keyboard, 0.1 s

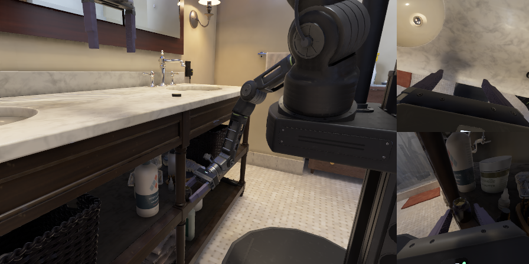R -38 511 838, -69 37 -62, -67 1 74, 62. L -220 -54 620, 0 100 0, 47 0 88, 110. Camera 531, 1 27 96, 100 -2 0

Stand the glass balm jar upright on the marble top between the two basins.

R> x40
